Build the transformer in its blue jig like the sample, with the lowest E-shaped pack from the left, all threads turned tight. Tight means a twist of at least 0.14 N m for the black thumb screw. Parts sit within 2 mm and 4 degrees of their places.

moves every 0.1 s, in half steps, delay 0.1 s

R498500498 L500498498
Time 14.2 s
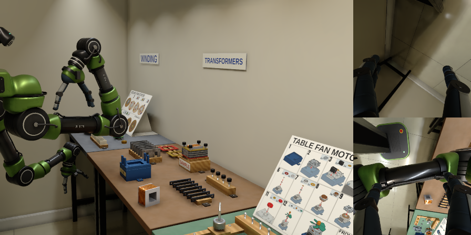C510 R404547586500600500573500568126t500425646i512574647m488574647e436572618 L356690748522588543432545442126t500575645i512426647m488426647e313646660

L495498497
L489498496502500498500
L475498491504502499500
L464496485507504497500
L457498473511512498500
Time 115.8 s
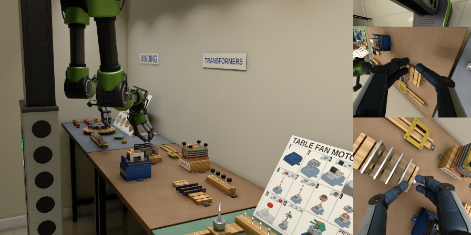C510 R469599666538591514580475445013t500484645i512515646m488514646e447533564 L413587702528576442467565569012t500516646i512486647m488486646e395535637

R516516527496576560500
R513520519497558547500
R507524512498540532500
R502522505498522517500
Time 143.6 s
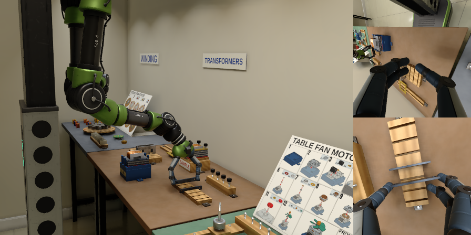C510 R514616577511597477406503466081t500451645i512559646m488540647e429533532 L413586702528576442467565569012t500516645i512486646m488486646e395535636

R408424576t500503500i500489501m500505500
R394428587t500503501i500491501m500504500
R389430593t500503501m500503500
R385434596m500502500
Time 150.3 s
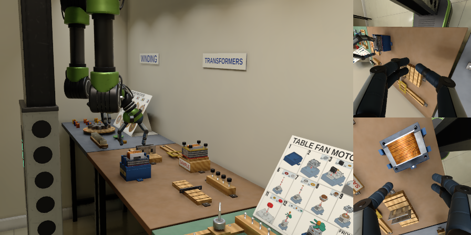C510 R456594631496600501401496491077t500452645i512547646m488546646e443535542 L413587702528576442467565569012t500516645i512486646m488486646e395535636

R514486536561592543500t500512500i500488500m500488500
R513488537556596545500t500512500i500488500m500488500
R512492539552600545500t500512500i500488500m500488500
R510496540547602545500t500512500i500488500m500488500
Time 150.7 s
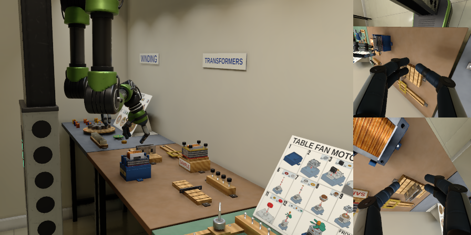C510 R458591638484589542412468534047t500467646i512532646m488531646e442534535 L413586702528576442467565569012t500516645i512486646m488486646e395535636

R508502539543604545500t500512500i500488500m500488500
R509508537538606545500t500503499i500498500m500498500
R509512537534606545500t500514495i500490497m500490497
R508514539529608545500t500502500i500498500m500498500
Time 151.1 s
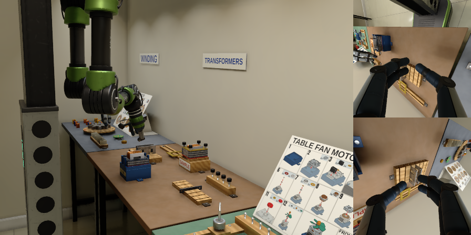C510 R460591646497571570455437563022t500480645i512520646m488519646e441534533 L413586702528576442467565569012t500516645i512486646m488486646e395535636

R507514541527608546500t500512496i500490497m500490497
R506512543526608548500t500498502i500500501m500500501
R507512541523608549500t500504499i500497499m500496499
R507512541520608550500t500512495i500490497m500490497
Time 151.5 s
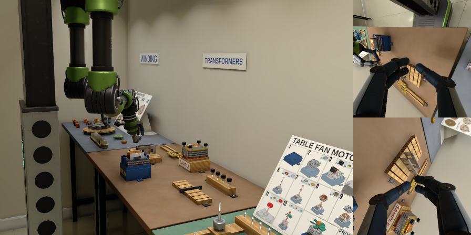C510 R462593653526562574514422561006t500489643i512513645m488512645e442535537 L413586702528576442467564569012t500516645i512486646m488486646e395535636

R507512541517608553500t500500501i500500501m500500501
R507512541516608554500t500492503i500504502m500505502
R507510541513606555500
R509510542512606557500t500494502
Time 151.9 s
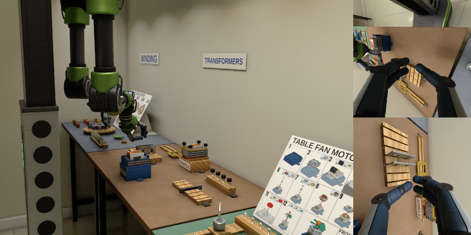C510 R463595660549566557565429526004t500490644i512512645m488511645e443535547 L413587702528576442467564569012t500516645i512486646m488486646e395535636

R510508543509604560500
R510508543507604563500
R513508542505602564500
R513508542503600568500
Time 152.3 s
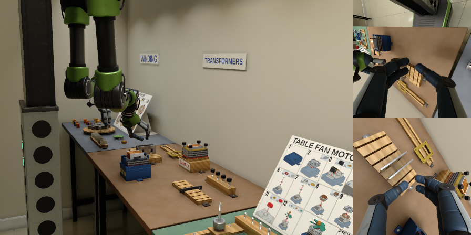C510 R465597667551581530586455475013t500484645i512515646m488514646e444533561 L413587702528576442467565569012t500516645i512486646m488486646e395535636

R516510541500598569500
R515512538497592570500
R514514536495584566500
R511520528495566553500
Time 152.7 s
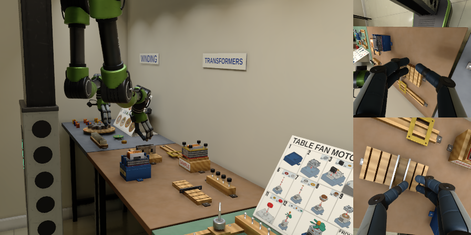C510 R467600674526596507569487429013t500484645i512515646m488514646e449530573 L413587702528576442467565569012t500516645i512486646m488486646e395535636

R507524517497548539500
R505524509499526521500
R502518501
hold
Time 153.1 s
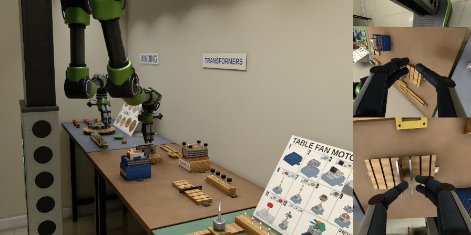C510 R468604678501600500545499411013t500484645i512515646m488514646e453527581 L413587702528576442467565569012t500516645i512486646m488486646e395535636

R499504497
R499500497500500500500
hold
hold
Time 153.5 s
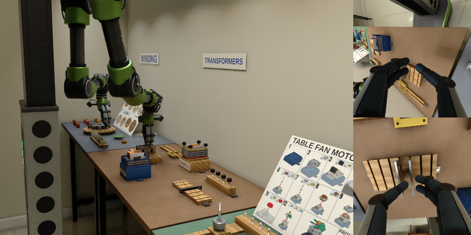C510 R468605678500600500544500410013t500484645i512515646m488514646e454526582 L413587702528576442467565569012t500516645i512486646m488486646e395535636

R499502497
R497506496
R497512496
R497518496
R499526497
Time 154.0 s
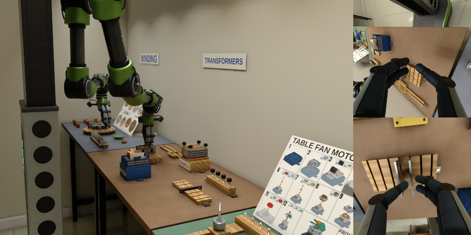C510 R468606678500600500544500410013t500484645i512515646m488514646e454526582 L413587702528576442467565569012t500516645i512486646m488486646e395535636

R500528496
R499526497
R499520497t500504500i500497501m500497501
R498512499t500505500i500496501m500496501
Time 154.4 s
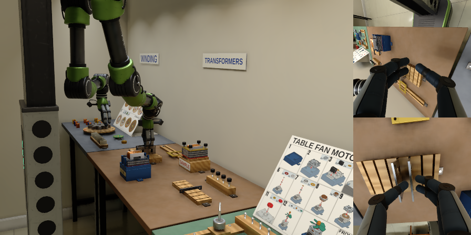C510 R468611678500600500544500410013t500484645i512515646m488514646e454525584 L413587702528576442467565569012t500516645i512486646m488486646e395535636

R498506499t500505500i500496500m500495500
R498502499t500505500i500494500m500494500
Rt500505500i500494500m500494500
Rt500501500i500495500m500494500
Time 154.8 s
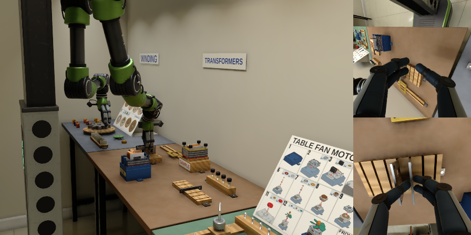C510 R468612678500600500544500410003t500489646i512510647m488510647e454525585 L413587702528576442467565569012t500516645i512486646m488486646e395535636

R499496497t500506497i500495497m500494497
R499484497t500519489i500486492m500485492
R499468497t500530481i500478488m500478487
R498438499t500531479i500476486m500475485
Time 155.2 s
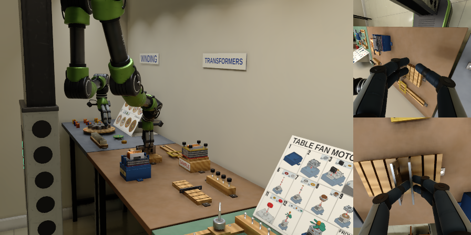C510 R468612678500600500544500410000t500491645i512507646m488507647e454525584 L413587702528576442467565569012t500516645i512486646m488486646e395535636

R502414496501498498500
R516396490504492491500t500529481
R535392477506482483500i500475486m500474485
R564398460509466467500
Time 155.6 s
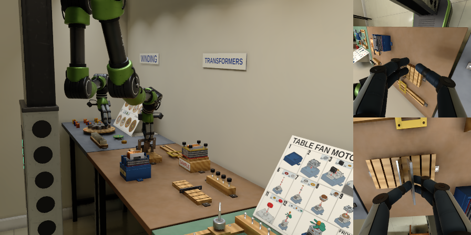C510 R469600678501600501545500411000t500493644i512508646m488507647e453527580 L413587702528576442467565569012t500516645i512486646m488486646e395535636

R589410441512450452500
R604422422514436443500
R610430409514428438500
R607434398515420436500
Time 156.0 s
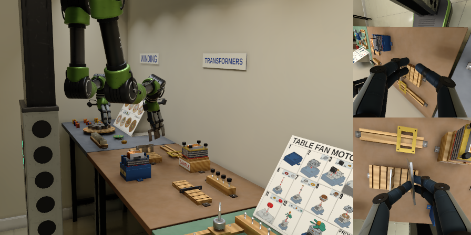C510 R482585670523597510565493424000t500493644i512508646m488507647e452531569 L413587702528576442467565569012t500516645i512486646m488486646e395535636

R600440388513416435500
R588452378515410436500
R575468372517406437500
R555488367518404440500
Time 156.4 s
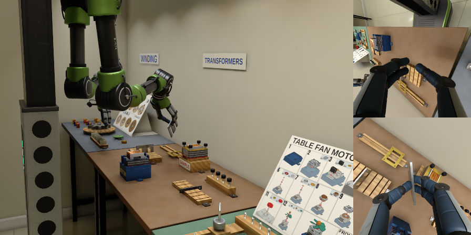C510 R500574653545582536586470459000t500493644i512508646m488507647e448534551 L413587702528576442467565569012t500516645i512486646m488486646e395535636

R539502368521406443500
R517514368523408447500
R503522370527410449500t500527483i500474485m500474484
R486534369529412449500
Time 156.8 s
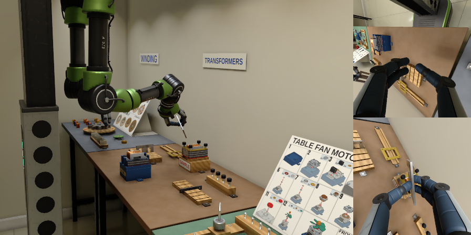C510 R509573632540561568583444502000t500493643i512508646m488507647e436534537 L413586702528576442467565569012t500516645i512486646m488486646e395535636

R469546370532414451500
R454556369536418453500
R440564371540420453500
R427570374545422453500
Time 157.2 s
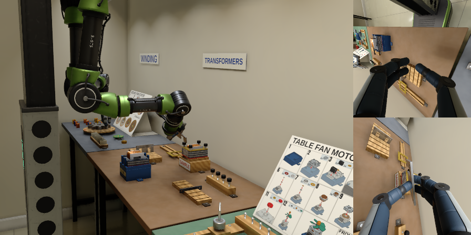C510 R503581608509535593552419525000t500493643i512508646m488507647e425533540 L413586702528576442467565569012t500516645i512486646m488486646e395535636

R414572379549426453500
R406572390553432454500
R399570409554442457500
R403566438549452463500
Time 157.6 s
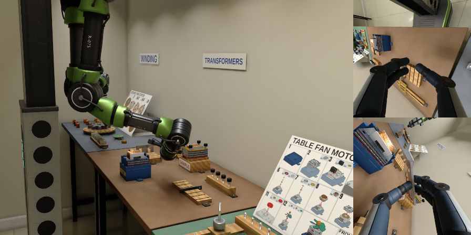C510 R491590591479513597523404517000t500493643i512508646m488507647e427534545 L413586702528576442467565569012t500516645i512486646m488486646e395535636

R417560473535466473500
R436550505522480482500
R456536523511490490500
R470522530t500527484m500473483
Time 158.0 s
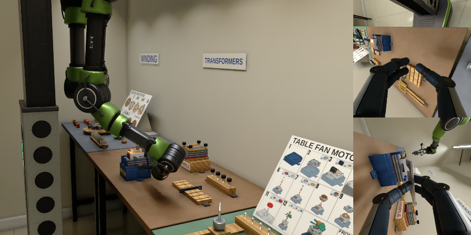C510 R476600584458496591504400497000t500493643i512508646m488507647e432534546 L413586702528576442467564569012t500516645i512486646m488486646e395535636

R482510524
R490504515
hold
hold
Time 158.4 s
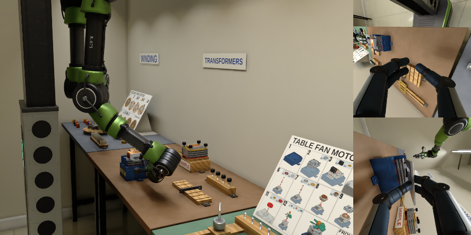C510 R472603588457495590502400495000t500493643i512508646m488507647e430534545 L413586702528576442467565569012t500516645i512486646m488486646e395535636

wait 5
Rt500526485i500473484
R499498502
hold
hold
hold
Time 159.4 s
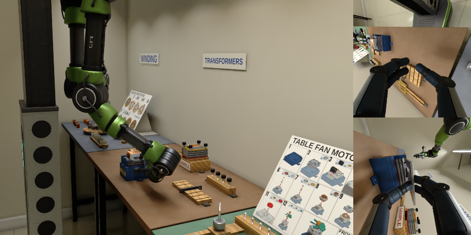C510 R472603589457495590502400495000t500493644i512508646m488507647e430534545 L413586702528576442467564569012t500516645i512486646m488486646e395535636

R498502499502500501500 L516504494507500503500i500499500m500499500
R498504499504498502500 L537508487514500507500
R497506501508498502500 L573516473525500512500
R497508501510498503500 L601524462534500516500
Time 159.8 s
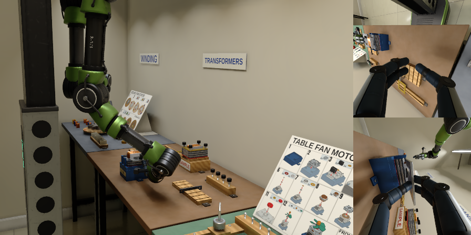C510 R472603589456494590503400494000t500493644i512508646m488507647e431534545 L416588701526580446465560572013t500516645i512485646m488485646e394535635

R495510506512498503500 L624530455541500520500
R494510508510496503500 L634532452546500520500
R491508514 L640534450550500522500
R489504519 L641536450550500522500
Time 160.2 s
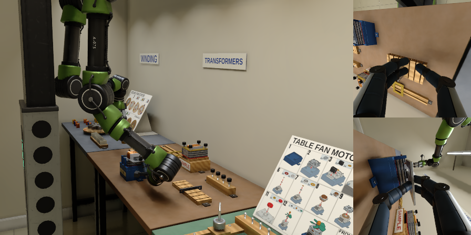C510 R472605590455487588505401488000t500493644i512508646m488507647e435535544 L436593694515593466460538583013t500516645i512485646m488485646e386533628

R488502521 L636538452549500519500
R488500521 L627540457545500517500
R489500519 L601540465536500513500
R490500517t500525485m500472482 L573538473524500509500
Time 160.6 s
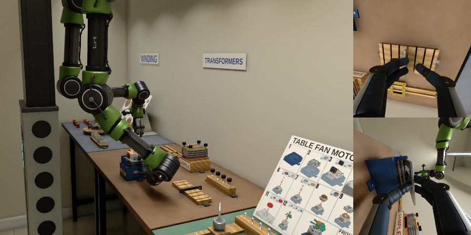C510 R470605594454487588505401488000t500493644i512508646m488507647e435535544 L460601687502600495457506590013t500516645i512485646m488485646e388535640

R490502517 L541530484
R489504519 L517520493
R487506518 L504512497
R487508518 L498504499500500500500
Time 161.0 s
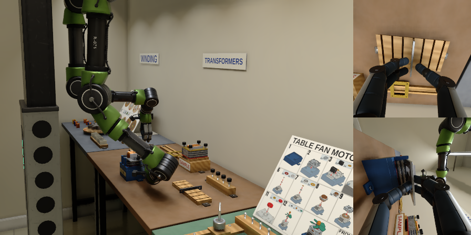C510 R469606597454487588505401488000t500493644i512508646m488507646e434534543 L465605685500600500457500590013t500516645i512485646m488485646e392535642

R490506515
R495504511
hold
hold
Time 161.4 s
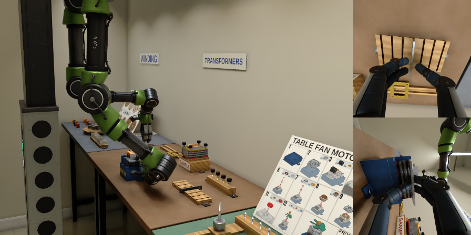C510 R467607599454487588505401488000t500493644i512508646m488507646e434534543 L465605685500600500457500590013t500516645i512485646m488485646e392535642

R497500501
hold
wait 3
R499500497t500522489i500476486m500476485 L498502499
Rt500509496i500490495m500489495 L498506499
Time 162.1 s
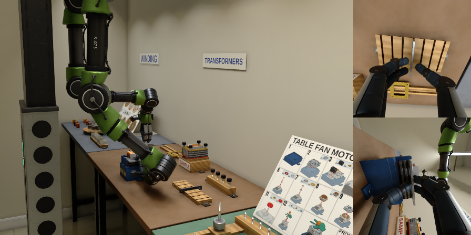C510 R467607599455487588505401488000t500493644i512508646m488507646e434535543 L465605685500600500457500590013t500516645i512485646m488485646e392535642

Rt500499500i500501500m500501500 L496512498
R499500497t500499499i500502500m500502500 L496518498
R502498492495502497500t500498500i500503500m500503500 L496524498
R503498484487502494500t500497500i500503500m500503500 L496528498
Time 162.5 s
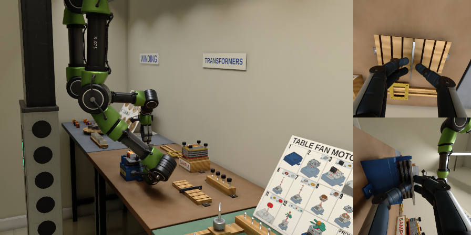C510 R467608599455487588505401488002t500490644i512510647m488510647e434534543 L465607685500600500457500590013t500516645i512485646m488485646e393535642

R509496473476502491500t500497500 L498526499
R513498468468502487500i500503500m500504500 L498522499t500496500i500504500m500503500
R513500468459504483500t500498501 L498514499t500495500m500504500
R509506476457502479500t500498501 L496508498t500495500i500505500
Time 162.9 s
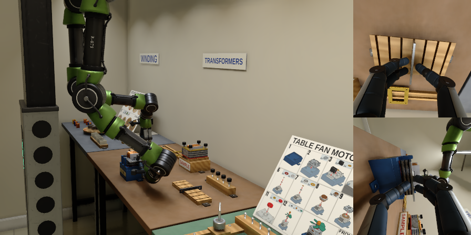C510 R469608595456502590499400502008t500487644i512513647m488513647e426533543 L465612685500600500457500590010t500514646i512487646m488486646e394535643

R503508488459502480500t500498501 L498504499t500495500i500505500m500504500
R497510501467500482500 Lt500495500i500505500m500504500
R493508510477500489500 Lt500499500i500501500m500504500
R490504515 L498498499t500498499i500501499m500501500
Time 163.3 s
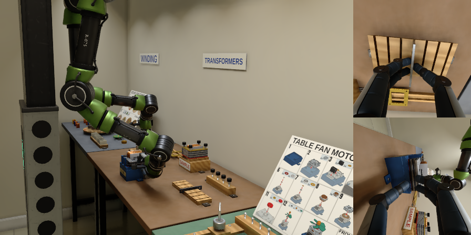C510 R470610593458527587488404524012t500485645i512514647m488515647e418532541 L465613685500600500457500590002t500509646i512491647m488490647e394535643

R491502518 L498492499t500486493i500511495m500509496
R491500518t500499500 L498482499t500475485i500520490m500518491
R490500517 L500462500t500469478i500526485m500525486
R490500517 L498440499t500470480
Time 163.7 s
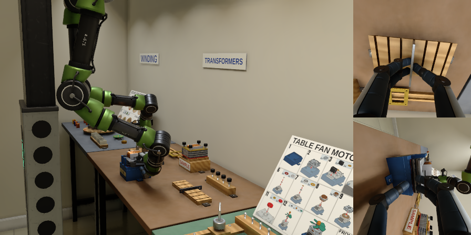C510 R469610596458531586487405528012t500485645i512514647m488514647e418531539 L465612685500600500457500590000t500507645i512491646m488491646e393535643

R490500517 L498418499t500472481i500526485
R490498515 L498406499m500525486
R492498512 L498414499
R494498508 L498432499
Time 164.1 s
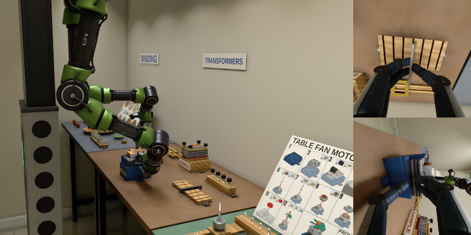C510 R467610599458530586487405528012t500484645i512514647m488514647e418531537 L465600685500600500457500590000t500506644i512491646m488491646e391535642

L498458499500500500500
hold
hold
hold
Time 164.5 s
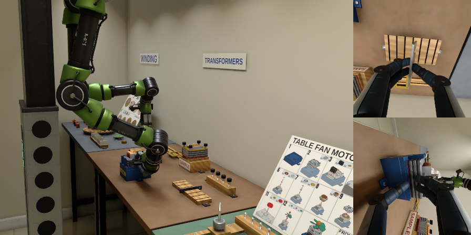C510 R467610600458530586487405528012t500484645i512514647m488514647e417531536 L465591685500600500457500590000t500506644i512491646m488491646e391535642

L498498499
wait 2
R502496492 L492500489489500495500
R505492485 L484502479475500488500t500473483i500527485m500526485
R514486471497496496500 L472506462451500477500
R525484461495490493500t500496500i500505500m500504500 L460508445432500467500
